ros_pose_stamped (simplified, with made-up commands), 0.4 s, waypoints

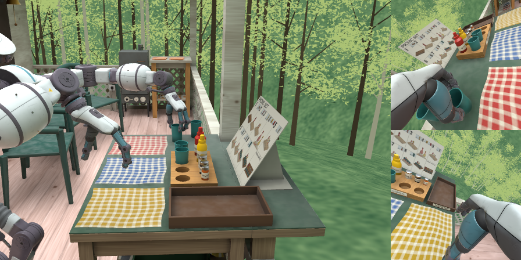R 683 -119 198, 0 0 -100, 100 0 0, 119, tips 21 -14 152, 30 130 154, 6 130 155. L 680 603 79, 0 1 -100, -89 46 1, 52, tips 21 -21 153, 34 -93 155, 9 -93 155. Base. Camera 1215 -1056 633, -24 92 -31, 97 26 1
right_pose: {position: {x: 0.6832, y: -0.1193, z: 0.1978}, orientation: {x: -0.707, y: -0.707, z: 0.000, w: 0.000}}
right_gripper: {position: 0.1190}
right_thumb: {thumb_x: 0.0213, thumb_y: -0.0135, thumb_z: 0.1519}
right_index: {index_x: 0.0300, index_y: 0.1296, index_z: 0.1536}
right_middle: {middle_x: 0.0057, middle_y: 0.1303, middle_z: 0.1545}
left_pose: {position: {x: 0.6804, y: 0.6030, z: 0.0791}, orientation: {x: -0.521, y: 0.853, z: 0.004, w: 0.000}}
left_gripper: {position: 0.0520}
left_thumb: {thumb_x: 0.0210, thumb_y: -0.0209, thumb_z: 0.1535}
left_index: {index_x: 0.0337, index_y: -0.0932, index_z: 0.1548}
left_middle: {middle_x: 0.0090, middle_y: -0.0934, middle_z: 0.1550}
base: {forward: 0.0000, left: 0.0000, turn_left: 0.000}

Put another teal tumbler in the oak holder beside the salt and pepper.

left_pose: {position: {x: 0.6804, y: 0.6031, z: 0.0789}, orientation: {x: -0.521, y: 0.853, z: 0.004, w: 0.000}}
left_gripper: {position: 0.0338}
left_thumb: {thumb_x: 0.0225, thumb_y: -0.0388, thumb_z: 0.1510}
left_index: {index_x: 0.0324, index_y: -0.0834, index_z: 0.1534}
left_middle: {middle_x: 0.0090, middle_y: -0.0835, middle_z: 0.1524}
